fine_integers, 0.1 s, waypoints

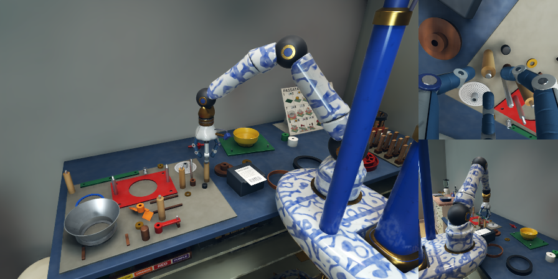R 425 325 131, 0 0 -100, -17 99 0, 40, tips 0 -29 146, 24 14 146, -24 14 146. Base. Camera -411 661 686, 82 -34 -47, -39 -92 0
42501,32495,13122,-2647,31303,41,4023,0,-2906,14592,2394,1400,14609,-2381,1386,14607,0,0,0

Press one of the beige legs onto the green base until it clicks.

42406,32437,9045,-2665,31292,-20,4139,0,-2972,14632,2529,1462,14634,-2513,1447,14631,63,-14,-6
